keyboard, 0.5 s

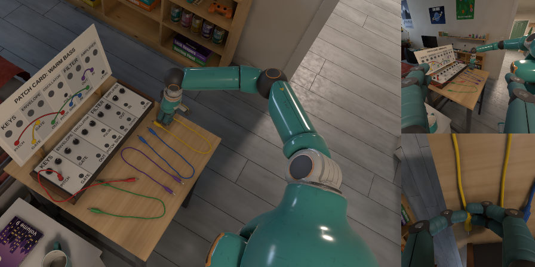R 50 1072 665, 1 100 0, -56 1 -83, 0, tips 0 -10 127, 12 5 129, -12 10 130. L -49 722 -17, 5 7 100, 100 2 -5, 126, tips 0 75 145, 12 -74 147, -12 -74 147. Base. Camera 1071, 13 86 49, 99 -15 0

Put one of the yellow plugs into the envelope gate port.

R> a3 r48 w1 i1 j1 thumb 0 2 0 index 0 -2 -1 middle 0 -2 -1
